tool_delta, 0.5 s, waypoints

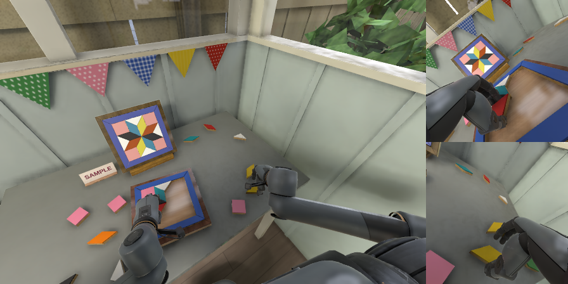R 182 581 354, 0 100 0, 5 0 100, 54, tips 17 11 123, 27 82 125, 6 82 125, -13 40 67. L -201 578 247, -11 96 27, 32 29 -90, 32, tips 17 -22 123, 26 -71 125, 6 -71 124, -13 -41 61. Base. Camera 625, 0 69 72, 100 0 0

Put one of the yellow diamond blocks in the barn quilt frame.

R500501512500500500487t500509500i499492500m500492500r500500500 L499498501500500500497t501499500i500501500m500501500r500500500 B500500500
